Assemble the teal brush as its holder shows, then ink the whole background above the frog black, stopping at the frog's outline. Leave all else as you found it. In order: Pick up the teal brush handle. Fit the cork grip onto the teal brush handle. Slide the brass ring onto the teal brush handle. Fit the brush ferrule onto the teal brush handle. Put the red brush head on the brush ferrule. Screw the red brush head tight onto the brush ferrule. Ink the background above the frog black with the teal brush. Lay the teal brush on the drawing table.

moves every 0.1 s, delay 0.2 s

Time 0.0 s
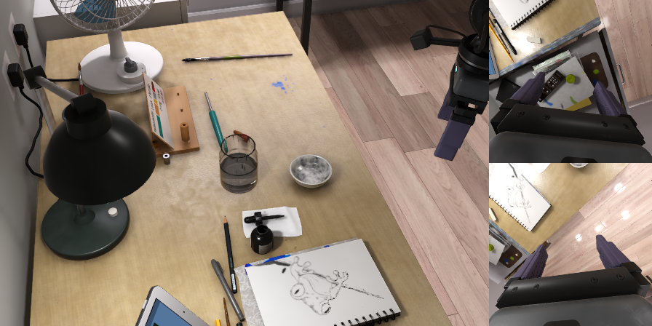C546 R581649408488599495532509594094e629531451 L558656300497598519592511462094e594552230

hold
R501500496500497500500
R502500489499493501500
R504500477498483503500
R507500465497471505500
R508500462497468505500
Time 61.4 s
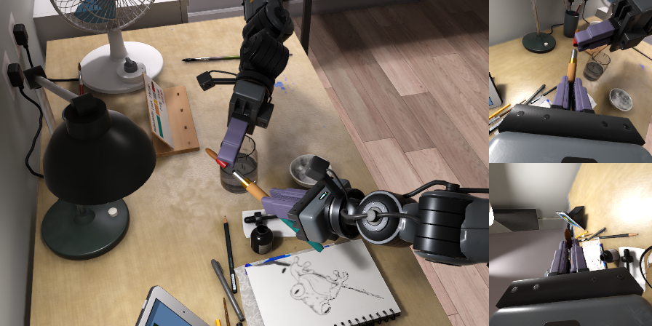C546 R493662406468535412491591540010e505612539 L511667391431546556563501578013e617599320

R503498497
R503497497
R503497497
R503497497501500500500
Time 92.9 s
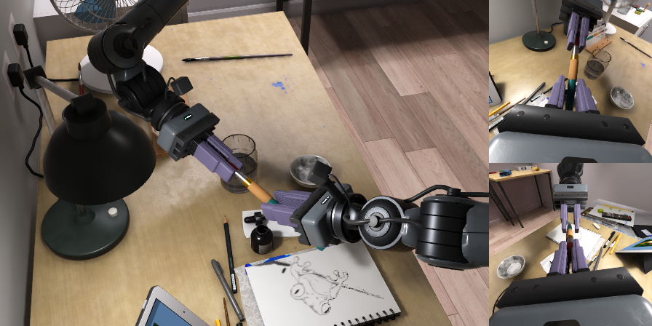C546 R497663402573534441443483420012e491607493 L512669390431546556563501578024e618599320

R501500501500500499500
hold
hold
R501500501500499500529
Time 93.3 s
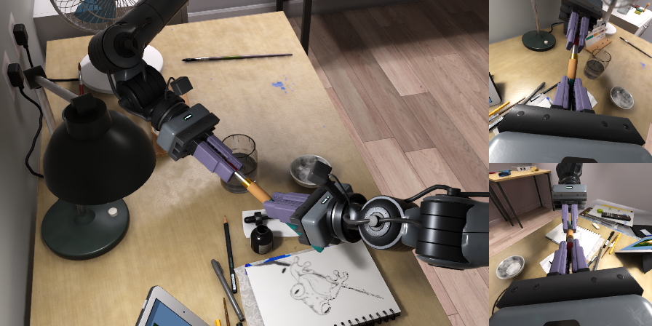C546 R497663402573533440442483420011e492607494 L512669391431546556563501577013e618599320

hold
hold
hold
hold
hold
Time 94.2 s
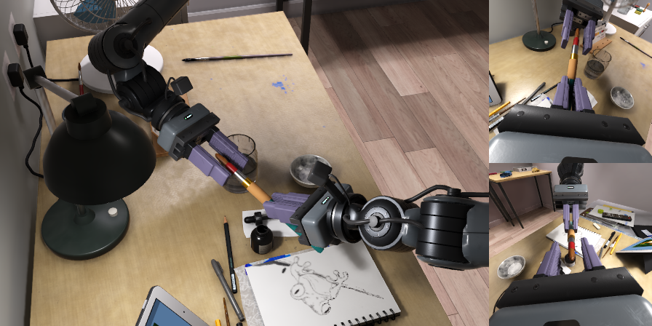C546 R498663402573533440443483420040e491607493 L512669390431546556563501578013e618599320

L527511478503497497500
L523504482512487488500
L514494490522475478500
L503488498527470475500
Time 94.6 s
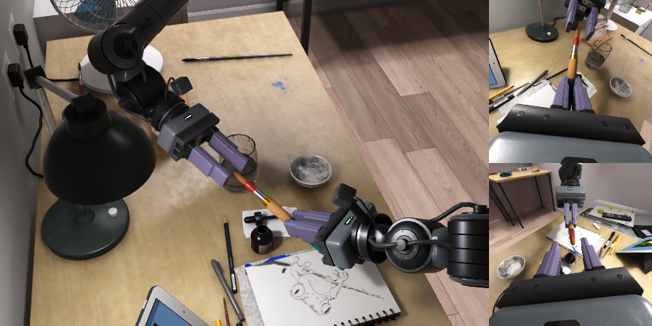C546 R498663402573533440443483420040e491607493 L522672382430548553555489583013e626594318

L497486503528469477500
L494486505528468478500
L493487505529467479500
L493487506529466481500e496504502
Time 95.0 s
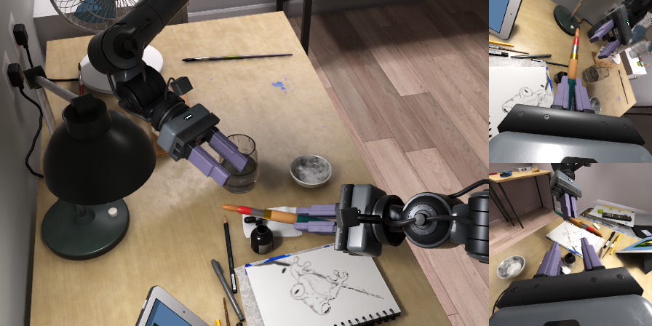C546 R498663402573533440443483420040e491607493 L522667382427555541502442581013e630593319

L493487506529466483500
L492487506530465485500
L492488506530465486500
L492487507530464487500
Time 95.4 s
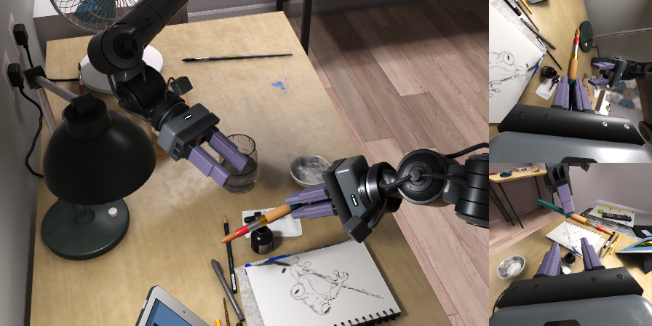C546 R498663402573533440443483420040e491606493 L519661385424560527451421536013e628596320

L493487506529464489500
L493487506529463491500
L493488506530463492500
L492488507530462494500
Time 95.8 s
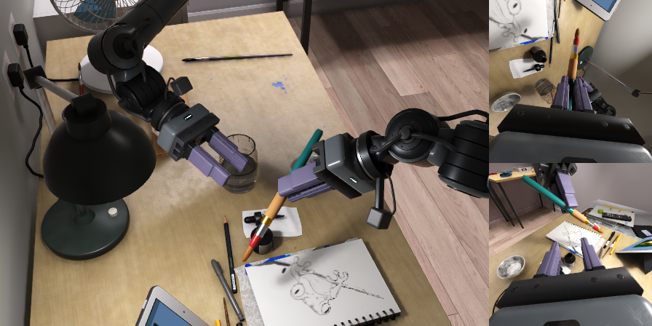C546 R498663402573533440443483420040e491606493 L516655388424564512436430468013e625603324

L492488506529462496500e489526518
L492487507529462498500e489528522
L492488507528462500500e485527523
L492491507524467501500e470512509
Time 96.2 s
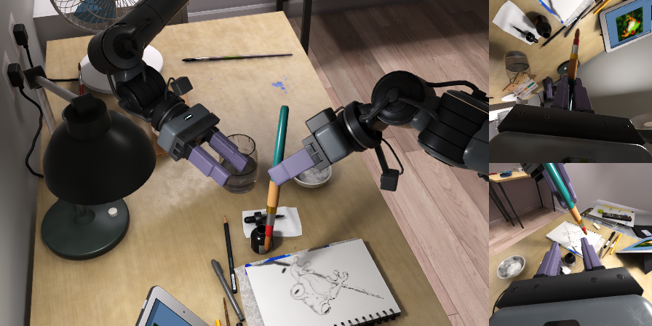C546 R498663402573533440443483420040e491606493 L512650390426567498467462414013e621614332

L493494506519474501500e453494494
L493495503516477502500e441482488
L496505503513482502500e450482491
L498517501508487501500e470489496
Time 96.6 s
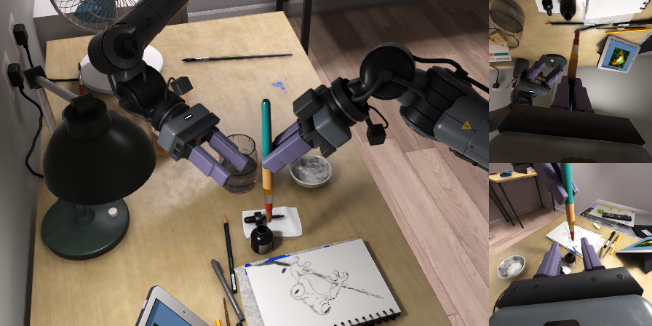C546 R498663402573533440443483420040e491606493 L509647394428568488509492401013e603615332

L500516500504493500500
L500508500
L500503500
hold
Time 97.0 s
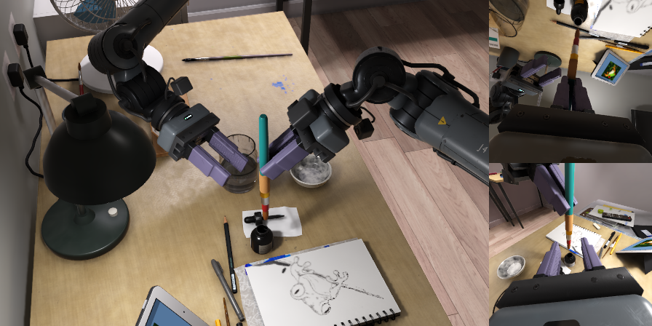C546 R498663402573533440443483420040e491606493 L509652394429568484522500402013e594612331

hold
hold
hold
L499505500500500501500
L498511501
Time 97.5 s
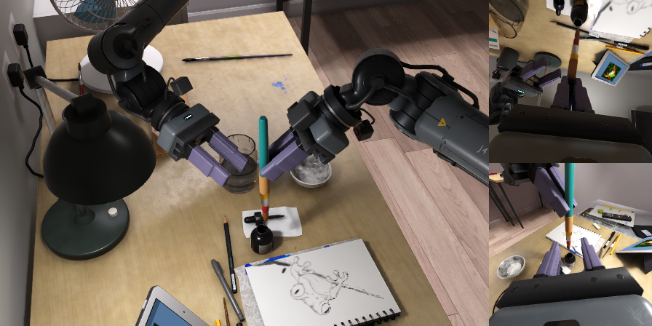C546 R498663402573533440443483420040e491606493 L509653394429569484521500402013e595612331

L499515501500500501500
L499516501500500501500
L500517500500500501500e499502503
L500517500
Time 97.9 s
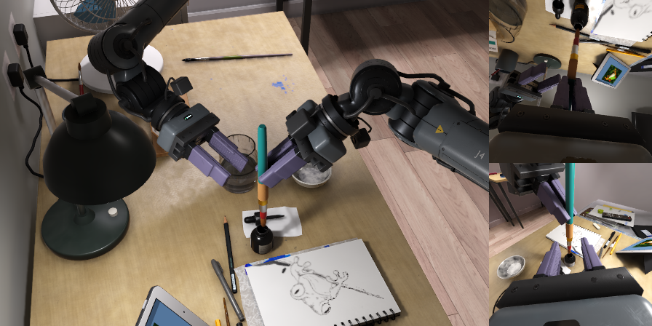C546 R498663402573533440443483420040e491606493 L508659394428567484521500402013e595614333

L500516499
L501516500
L500510500
L500504500
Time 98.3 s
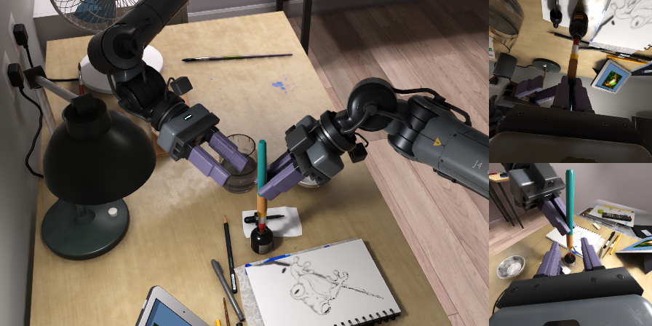C546 R498663402573533440443483420040e491606493 L508666394428567484522500402013e597615334

L500501500
L500500500
L500494500
L500488500
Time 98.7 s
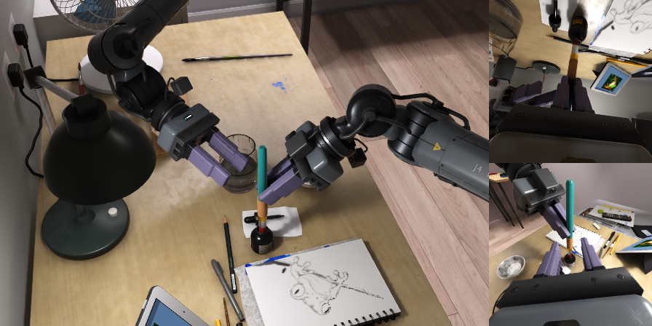C546 R498663402573533440443483420040e491606493 L508667394428567484522500402013e597616334

L500481500
L499476499
L498476495
L495480489
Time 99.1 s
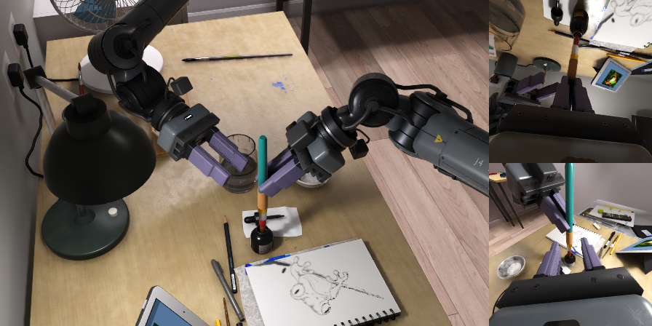C546 R498663402573533440443483420040e491606493 L508660394428567484521501402013e596614333

L492493482
L490506475
L491517474
L492522478e515500499
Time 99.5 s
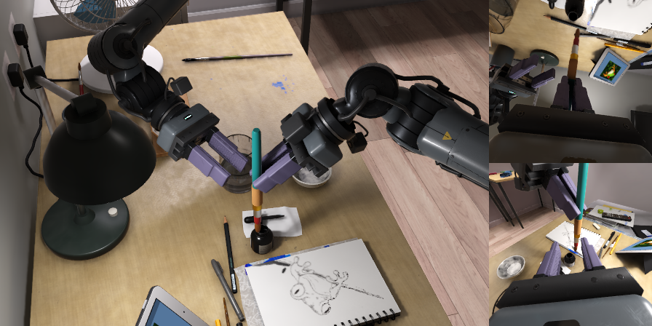C546 R498663402573533440443483420040e491606493 L505656387428567484522500402013e607616333

L495520486e504498498
L497514493
L499511498
L500508500
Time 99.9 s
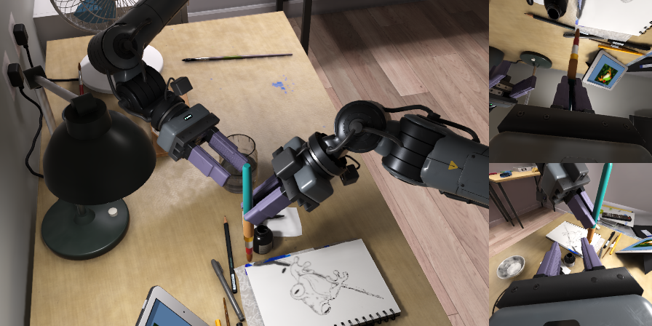C546 R498663402573533440443483420040e491606493 L502664380428567484522500402013e612616332

L500507500
L500506500
L500503500
hold
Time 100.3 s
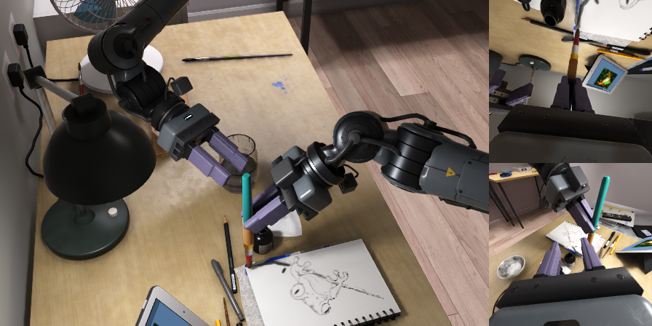C546 R498663402573533440443483420040e491606493 L502667380428567484522500402013e611617333

hold
L503502492
L505502486
L506502484
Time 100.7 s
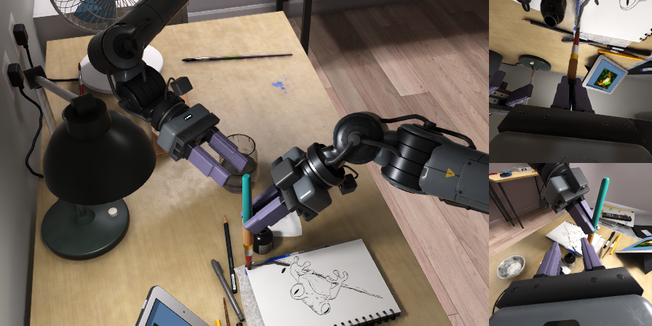C546 R497663402573533440443483420040e491606493 L502667379427567484522501402013e612616333

L505502486
L506502482
L508502475
L509502472
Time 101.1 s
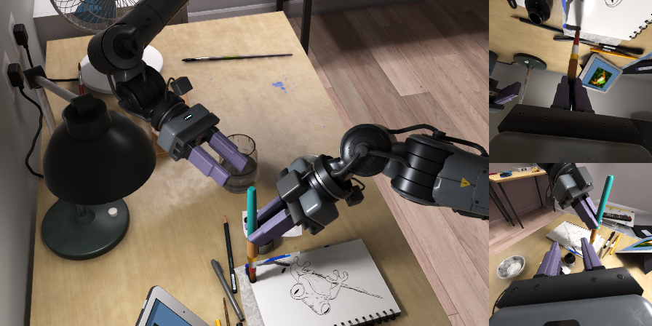C546 R497663402573533440443483420040e491606493 L504667372427567485522501402013e617612329

L509502473e511482488
L509502473
L508502473
L509502472
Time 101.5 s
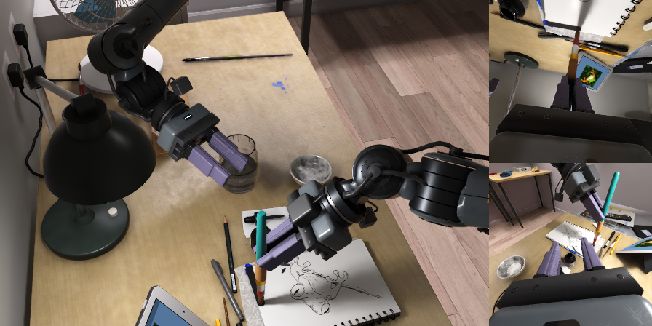C546 R497663402573533440443483420040e491606493 L507667362427567485521501402013e621607326

L509502472
L506502476
L504502484
L508502494
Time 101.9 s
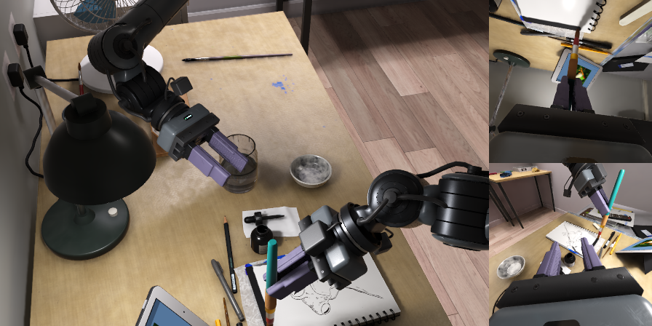C546 R498663402573533440443483420040e491606493 L510667349427567485521501402013e627599321

L514502502
L520502507
L524502507
L525502507
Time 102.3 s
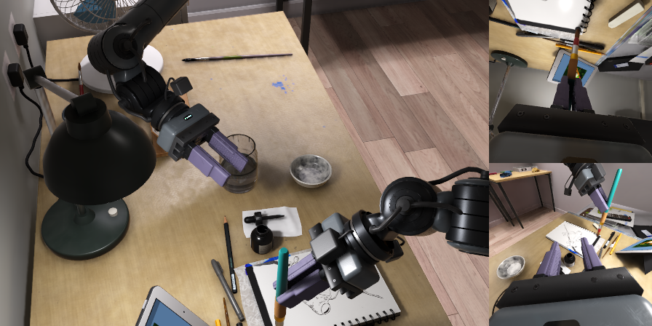C546 R498663402573533440443483420040e491606493 L516667349427567484522501402013e631596320

L525502507
L525502507
L525502507
L522502505
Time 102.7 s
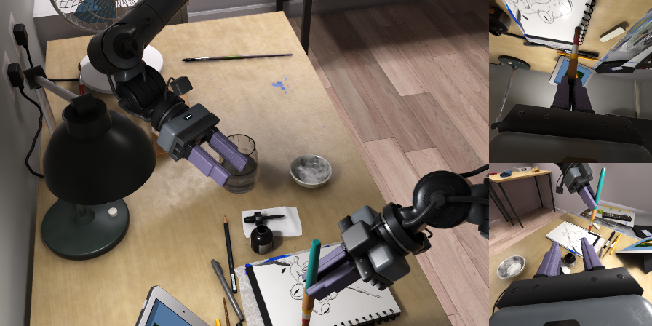C546 R498663402573533440443483420040e491606493 L526667352427567484521501402013e637592320

L516502505
L507502506
L499502508
L492502506
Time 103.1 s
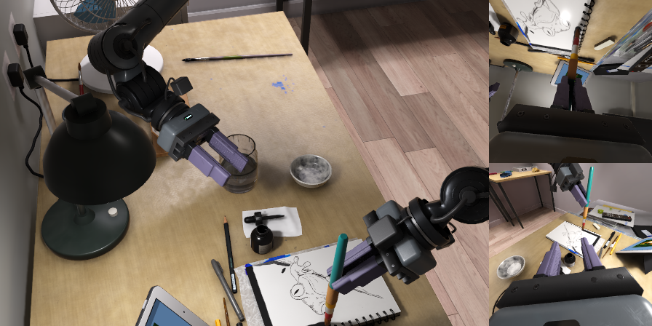C546 R498663402573533440443483420040e491606493 L533667354427567484521500402013e640589320

L488501502e491507500
L485501498e489506499
L484501496
L483500495
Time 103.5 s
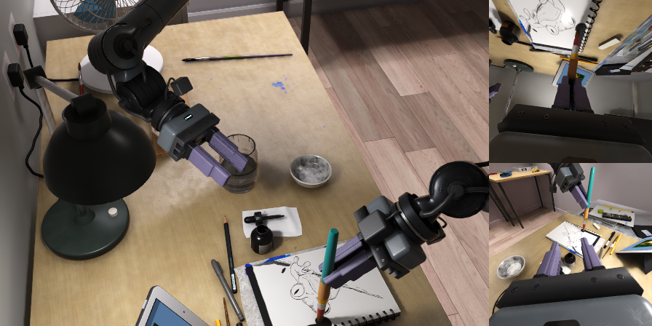C546 R498663402573533440443483420040e491607493 L528668355428567484522500402008e637592320

L483499495
L489495497
L497489500
L500484505
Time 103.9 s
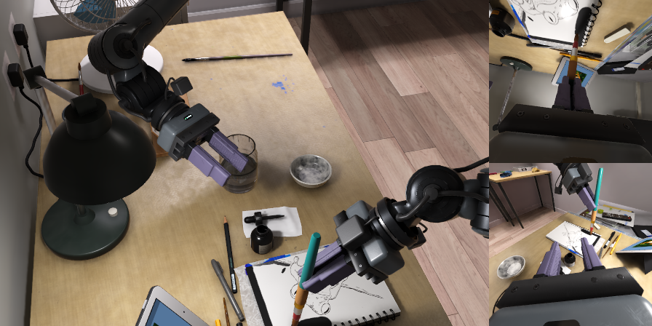C546 R498663402573533440443483420040e491607493 L522667353427567484522501402011e634594320

L497482511
L492484523
L488487534
L487490539
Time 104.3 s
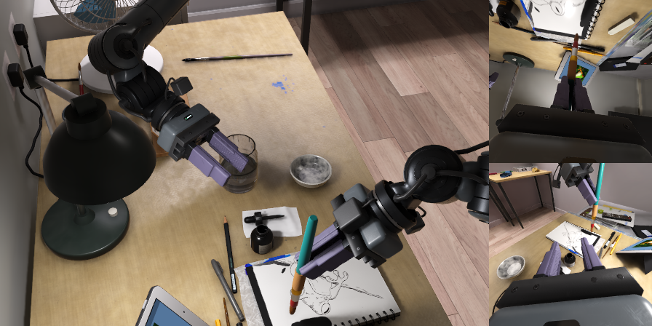C546 R498663402573533440443483420040e491607493 L520660358428567484521500402013e632595320

L486490540e476532516
L486490540e471531518
L486489540
L487492537
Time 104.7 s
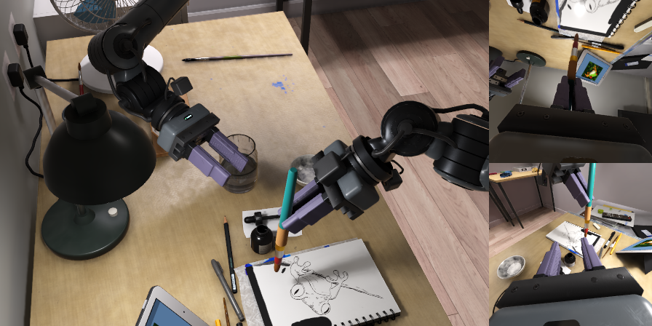C546 R498663402573533440443483420040e491606493 L514655376428567484522500402013e622609327

L488495533
L490497526
L493499519
L496500511
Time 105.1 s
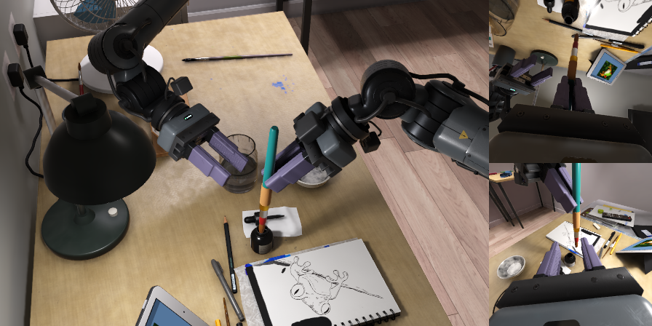C546 R497663402573533440443483420040e491606493 L509653391428567485521500402013e604617334

L498500505
hold
hold
hold
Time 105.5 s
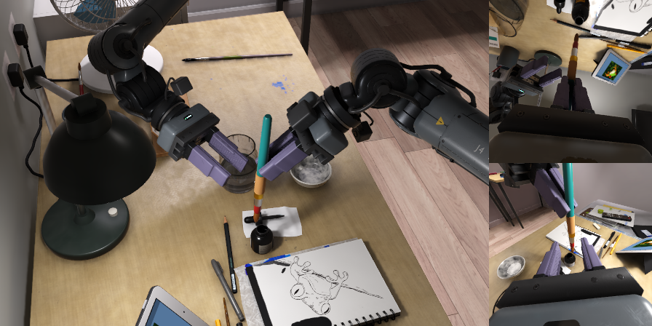C546 R498663402573533440443483420040e491606493 L508653394428567484521500402013e596617335

hold
hold
L500505502501500497500
L501512501501500494500
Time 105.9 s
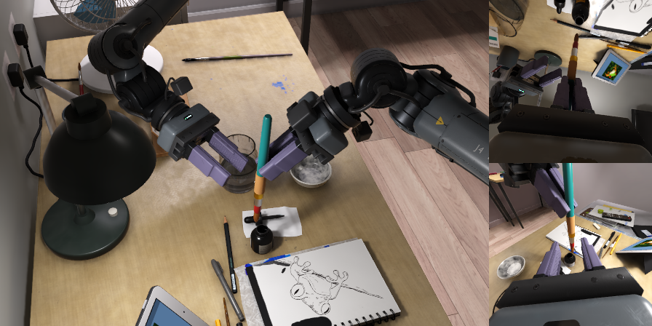C546 R498663402573533440443483420040e491606493 L508653394428567484521500402013e596617335

L502516500501500494500
L502517500501500496500
L501517500
L500516499
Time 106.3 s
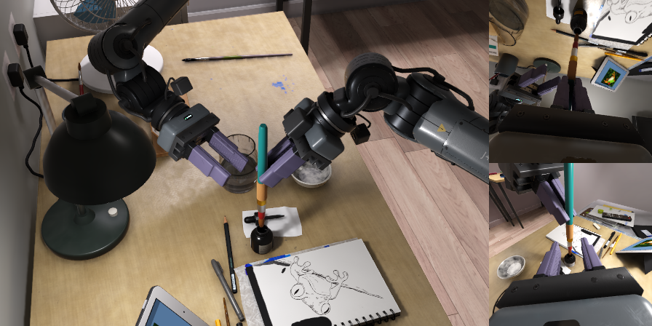C546 R498663402573533440443483420040e491606493 L509659394433573485522500402013e607624341

L499515499
L500515500
L500510501
L500504500
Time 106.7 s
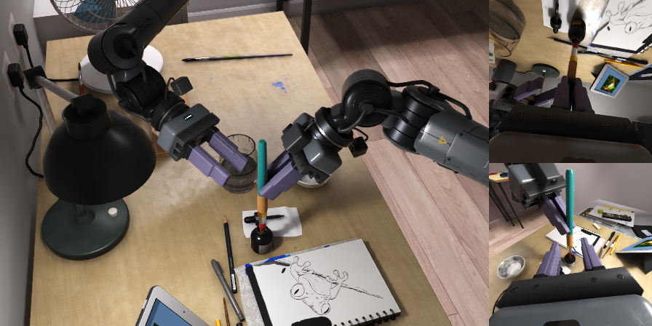C546 R498663402573533440443483420040e491606493 L509665394433573485522500402013e610625343

hold
L500499500
L500494500
L500488500
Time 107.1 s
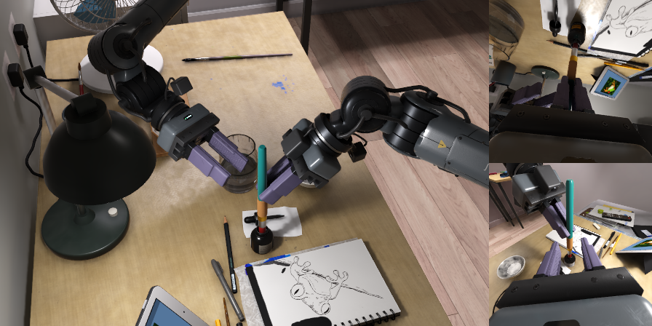C546 R498663402573533440443483420040e491606493 L509667394433573485522500402013e611626344

L500482500
L500477499
L499476495
L497480491
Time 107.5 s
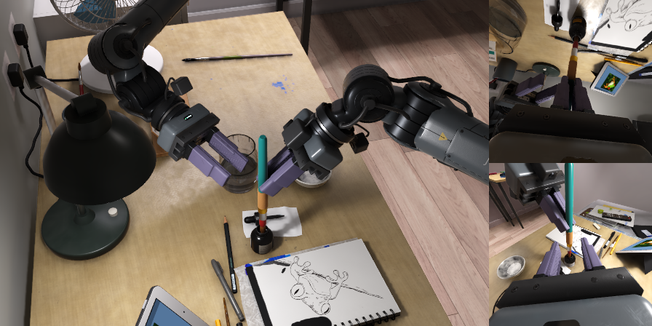C546 R498663402573533440443483420040e491606493 L509661394433573485522500402013e609625343

L495492484e525511515
L494504477e537517526
L496514475e538518533
L497521479e527513529
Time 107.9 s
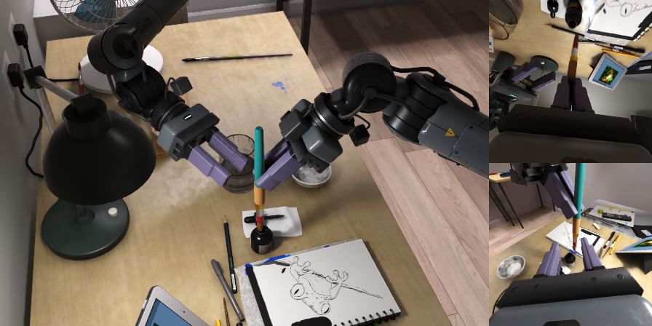C546 R498663402573533440443483420040e491606493 L507656388434573485522500402013e618629349

L497522485e514506516
L498515491e505501505
L499510496e502500501
L499508499
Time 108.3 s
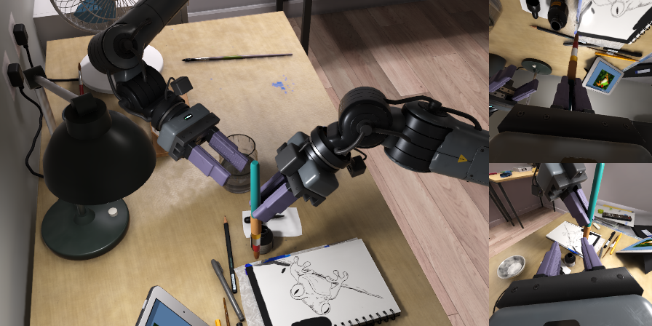C546 R498663402573533440443483420040e491606493 L506664381433573485522500402013e626633357

L500507500
L500506500
L500504500
L500502500
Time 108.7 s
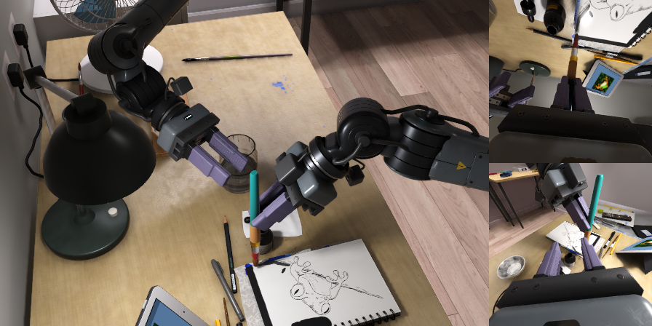C546 R498663402573533440443483420040e491606493 L505667380433573485522500402013e626633357

hold
hold
L501501495
L503502489
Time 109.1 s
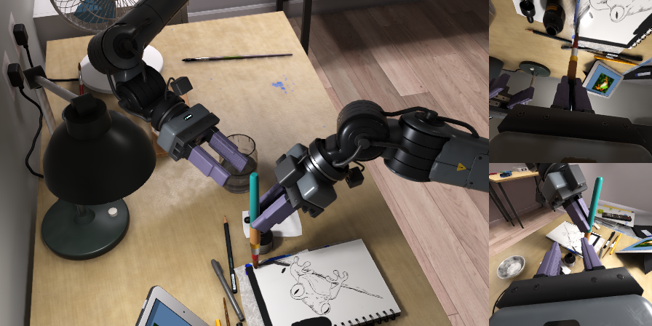C546 R498663402573533440443483420040e491606493 L505668380433573485522500402013e627633357

L507502480
L509502473
L509501471
L509501471
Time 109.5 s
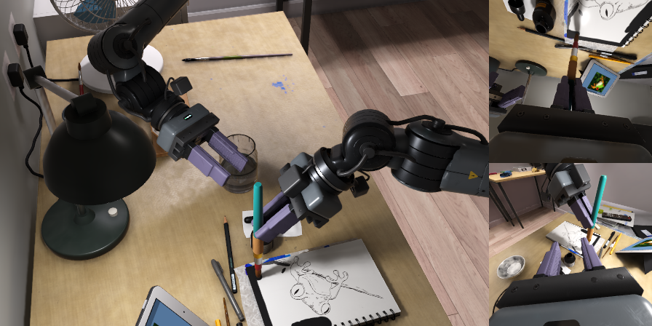C546 R498663402573533440443483420040e491606493 L507668373433573486522500402013e632632357

L508501471
L508501471
L509501471
L509501471
